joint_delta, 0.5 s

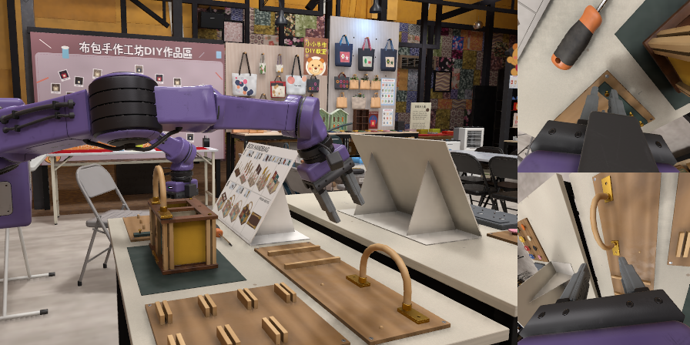R joints 110 53 67 72 -70 -70 -45, 692 -408 176, 50 -5 -87, -86 9 -50, 54. L joints 109 35 55 93 -53 -77 11, 533 171 38, 1 0 -100, -88 -48 0, 22. Torso joints 684. Base. Camera 143 -1082 363, 46 88 -14, 89 -46 0

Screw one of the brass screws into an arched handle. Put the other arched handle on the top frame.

R406422537252560581293501 L500500500499501499500500 B500500500
